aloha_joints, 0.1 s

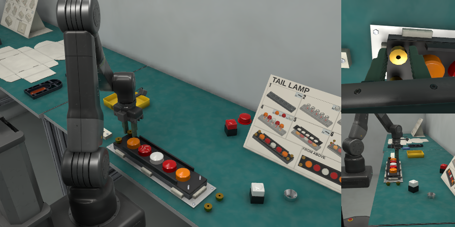R joints -40 29 112 0 39 32, 372 175 57, 0 0 -100, 14 -99 0, 32. Torso joints 410. Base. Camera -335 -735 902, 60 58 -55, 69 -73 -2
[-0.693, 0.501, 1.959, -0.001, 0.682, 0.551, 0.29, 0.410, 0.000, 0.000, 0.000]

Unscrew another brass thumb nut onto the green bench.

[-0.691, 0.502, 1.959, 0.000, 0.682, 1.036, 0.29, 0.410, 0.000, 0.000, 0.000]
